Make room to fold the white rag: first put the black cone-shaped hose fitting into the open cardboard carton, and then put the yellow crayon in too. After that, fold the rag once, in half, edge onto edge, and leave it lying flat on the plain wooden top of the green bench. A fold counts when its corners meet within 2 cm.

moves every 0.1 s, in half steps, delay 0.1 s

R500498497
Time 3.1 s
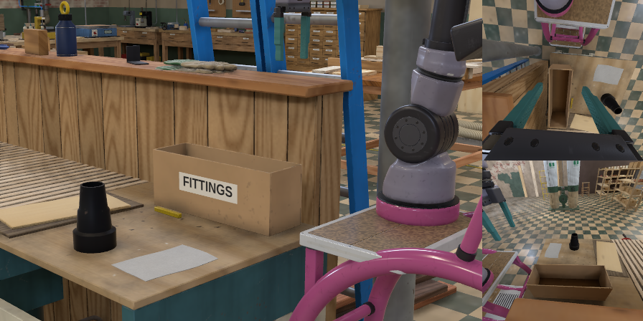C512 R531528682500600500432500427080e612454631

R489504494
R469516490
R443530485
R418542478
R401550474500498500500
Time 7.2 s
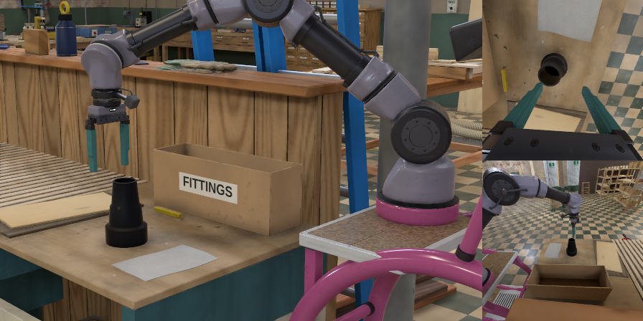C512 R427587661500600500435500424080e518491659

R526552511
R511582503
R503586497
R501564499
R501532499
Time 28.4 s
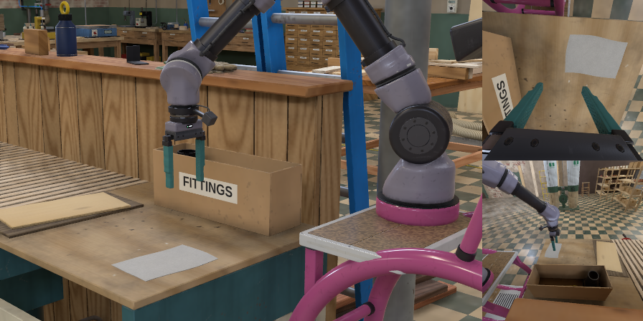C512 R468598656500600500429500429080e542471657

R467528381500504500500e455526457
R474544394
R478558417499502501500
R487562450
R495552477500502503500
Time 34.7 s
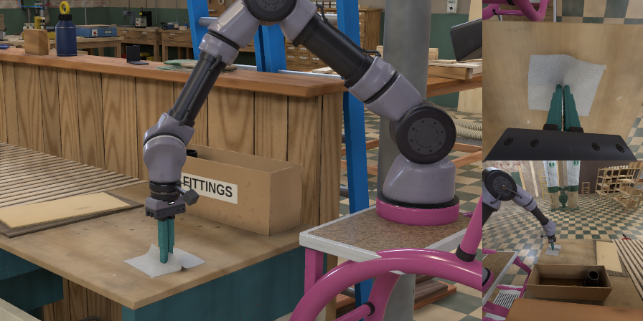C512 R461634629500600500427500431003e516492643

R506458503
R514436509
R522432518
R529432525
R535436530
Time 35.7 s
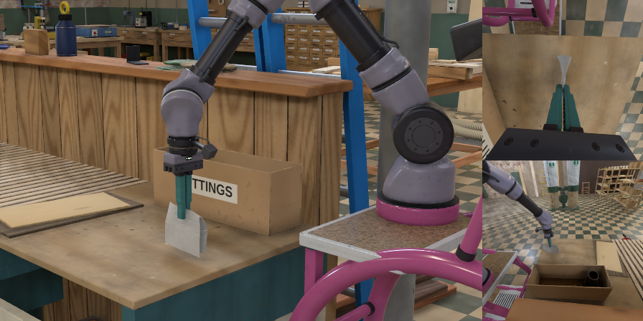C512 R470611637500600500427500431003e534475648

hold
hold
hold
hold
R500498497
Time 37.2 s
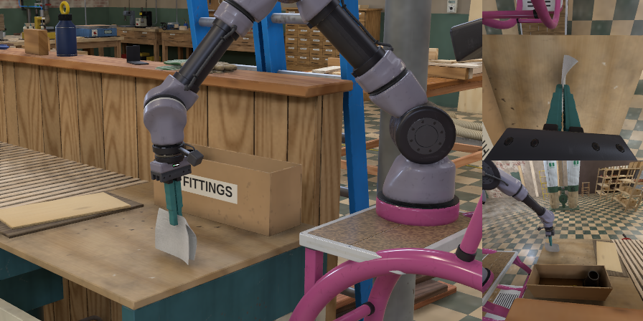C512 R465614633509599508427512432003e527480643

R473524470521500481500
R473528473522500480500
R474530475522500477500
R477532475522500477500
R478530476521500478500
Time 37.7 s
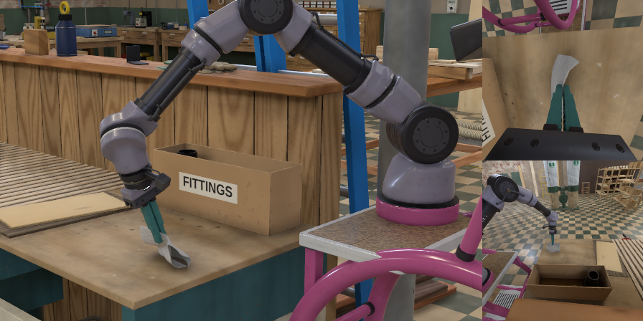C512 R458622626528593525432538437003e513497630

R480528478522498480500
R478526479522498480500
R480524478521500481500
R481522479516500482500
R483516481510500488500
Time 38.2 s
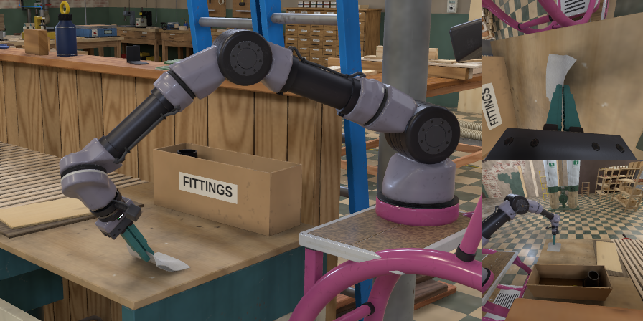C512 R452629620544580541442560445003e502520616

R485510481506500495500
R491502490
hold
hold
hold
hold
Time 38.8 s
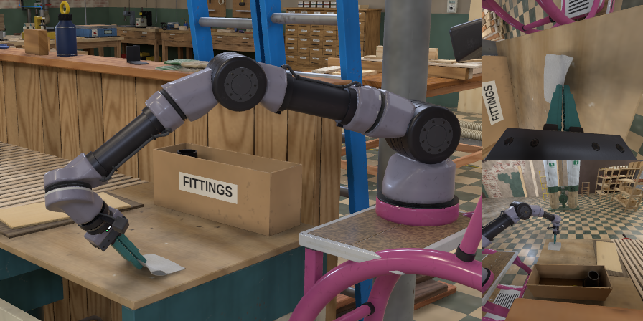C512 R449631617547576544444564448003e499532611

hold
R504496502
hold
hold
hold
R503498500500500500512
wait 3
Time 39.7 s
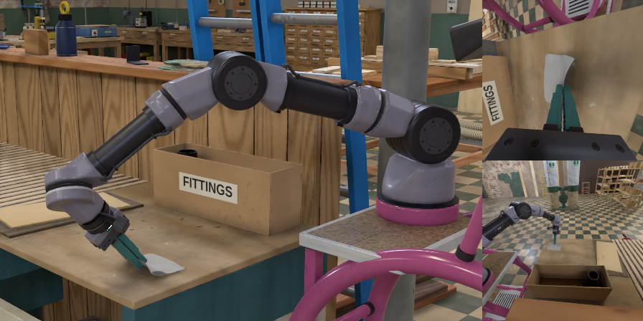C512 R449631617547577544444564448003e499532611

hold
hold
R496494496
R485492484
R477484475497500503500
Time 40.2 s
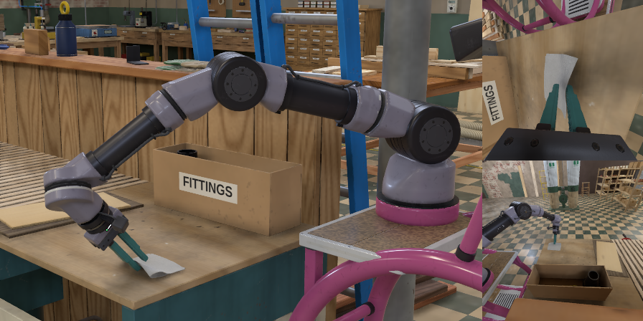C512 R448631617547577544444564448015e499532611

R476476473494500505500
R481460482488500514540
R492442491476500524540
R500424500467500532540
R504418502466500537540
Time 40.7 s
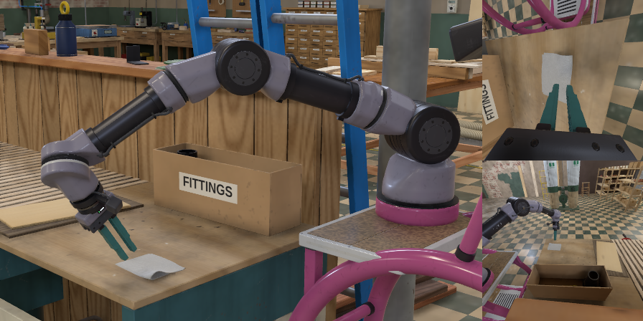C512 R443622612537586534437550441029e501525613

R504426499469500534536
R503440497475500526500
R503460500482500516500
R501480499
hold
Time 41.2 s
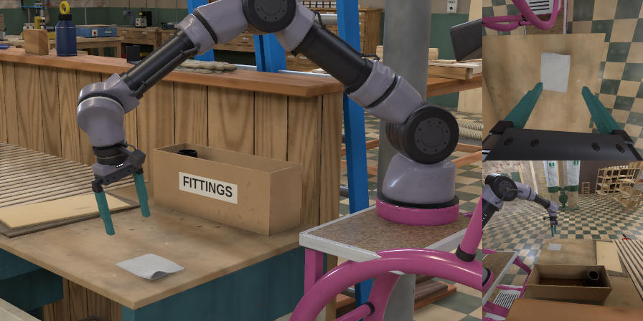C512 R443607612515598514429521433080e514496627

hold
hold
R501498501
hold
hold
hold
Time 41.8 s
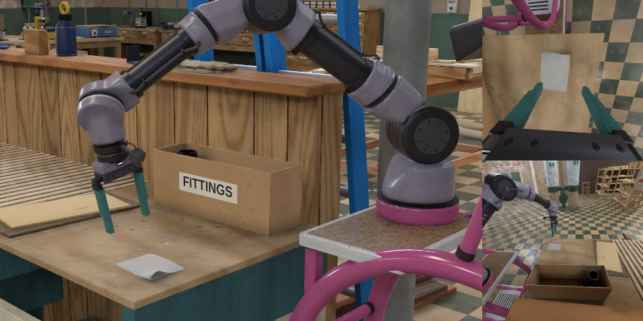C512 R443607612515598514429521433080e514496627

hold
hold
hold
R503498497
hold
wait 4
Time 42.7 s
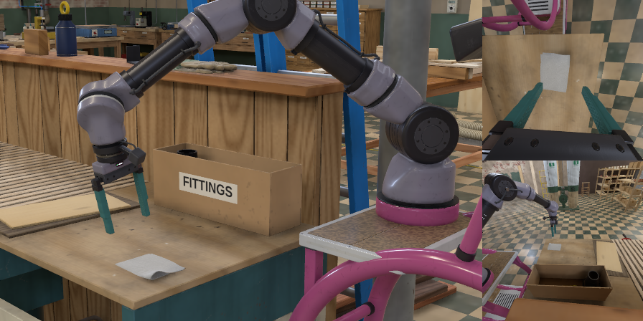C512 R443607612516598514429521433080e514496627

hold
hold
hold
hold
hold
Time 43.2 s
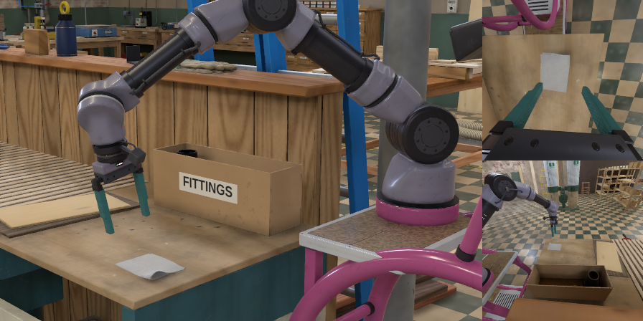C512 R443607612516598514429521433080e514496627

done
